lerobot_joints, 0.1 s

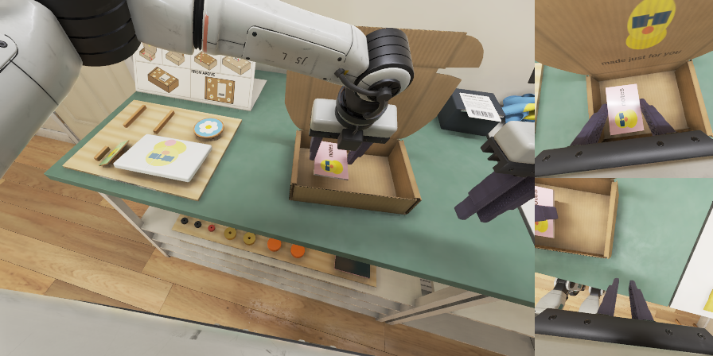R joints 103 68 -95 118 -81 95 -130, 385 -303 893, -1 0 -100, 1 -100 0, 24. L joints 107 -4 -110 80 -90 71 -96, 515 -75 855, 34 1 -94, 1 -100 0, 73. Torso joints 271. Base. Head 9 53. Camera 143 12 1232, 60 10 -79, 16 -99 0
{"right_j1.pos": 103.4, "right_j2.pos": 67.7, "right_j3.pos": -94.7, "right_j4.pos": 118.0, "right_j5.pos": -81.4, "right_j6.pos": 94.8, "right_j7.pos": -130.4, "right_grip.pos": 19, "left_j1.pos": 106.5, "left_j2.pos": -3.8, "left_j3.pos": -109.6, "left_j4.pos": 79.7, "left_j5.pos": -89.7, "left_j6.pos": 70.7, "left_j7.pos": -95.5, "left_grip.pos": 57, "t1.pos": 271.2, "forward.pos": 0.0, "left.pos": 0.0, "turn_left.pos": 0.0, "pan.pos": 9.1, "tilt.pos": 52.5}

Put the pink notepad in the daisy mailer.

{"right_j1.pos": 103.3, "right_j2.pos": 67.7, "right_j3.pos": -94.7, "right_j4.pos": 118.1, "right_j5.pos": -81.5, "right_j6.pos": 94.7, "right_j7.pos": -130.4, "right_grip.pos": 19, "left_j1.pos": 103.8, "left_j2.pos": -5.0, "left_j3.pos": -113.6, "left_j4.pos": 79.4, "left_j5.pos": -92.0, "left_j6.pos": 66.5, "left_j7.pos": -93.3, "left_grip.pos": 52, "t1.pos": 271.8, "forward.pos": 0.0, "left.pos": -0.1, "turn_left.pos": 0.0, "pan.pos": 9.1, "tilt.pos": 52.5}
